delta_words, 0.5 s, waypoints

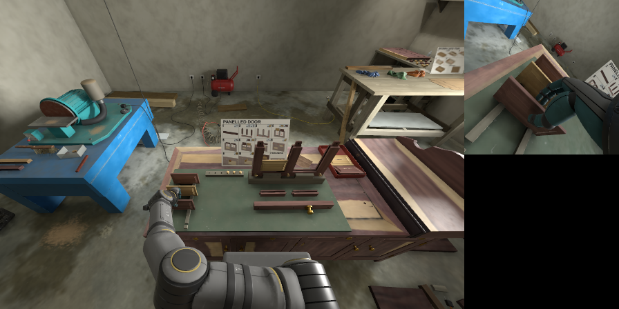R -263 707 393, 0 100 0, -1 0 100, 29, tips 13 18 105, 20 60 105, 5 60 105. Base. Head 0 45. Camera 807, 0 71 71, 100 0 0

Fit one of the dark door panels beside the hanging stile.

R down 28 tipaway 0 open 1t500500500i500500500m500499500 B500500500
